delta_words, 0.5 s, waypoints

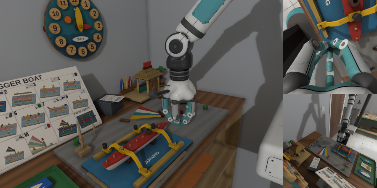R 108 313 567, 0 100 1, 44 -1 90, 10, tips 0 -12 146, 12 -4 147, 8 11 146, -8 10 147, -11 -4 146. Base. Camera 432, -2 35 94, 100 6 0

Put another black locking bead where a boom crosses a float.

R left 20 down 13 near 41 ccw 3 close 10t500507496i488504493m494491494r508490493l512504493
